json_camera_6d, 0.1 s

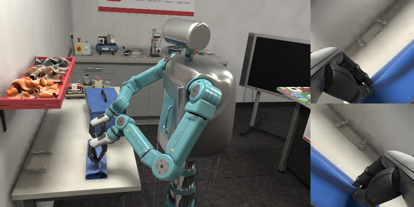R -305 178 1395, -16 92 35, -97 -8 -23, 0, tips 16 36 125, 22 51 126, 4 51 125. L -265 251 1218, -16 92 35, 97 8 23, 0, tips 15 -37 124, 22 -50 125, 3 -51 125. Base. Camera 768, 6 -93 -37
{"right": {"position": [-0.305, 0.178, 1.395], "rotation": [0.184, 0.378, -0.908, -0.969, -0.083, -0.231], "gripper": 0.000, "thumb": [0.016, 0.036, 0.125], "index": [0.022, 0.051, 0.126], "middle": [0.004, 0.051, 0.125]}, "left": {"position": [-0.265, 0.251, 1.218], "rotation": [-0.184, -0.377, 0.908, 0.969, 0.084, 0.231], "gripper": 0.000, "thumb": [0.015, -0.037, 0.124], "index": [0.022, -0.050, 0.125], "middle": [0.003, -0.051, 0.125]}, "base": [0.000, 0.000, 0.000]}

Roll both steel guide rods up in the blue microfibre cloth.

{"right": {"position": [-0.291, 0.172, 1.395], "rotation": [0.183, 0.379, -0.907, -0.970, -0.083, -0.230], "gripper": 0.000, "thumb": [0.017, 0.053, 0.118], "index": [0.020, 0.039, 0.121], "middle": [0.005, 0.045, 0.123]}, "left": {"position": [-0.253, 0.246, 1.218], "rotation": [-0.192, -0.377, 0.906, 0.968, 0.081, 0.239], "gripper": 0.000, "thumb": [0.017, -0.054, 0.118], "index": [0.020, -0.038, 0.120], "middle": [0.004, -0.046, 0.122]}, "base": [0.000, 0.000, 0.000]}
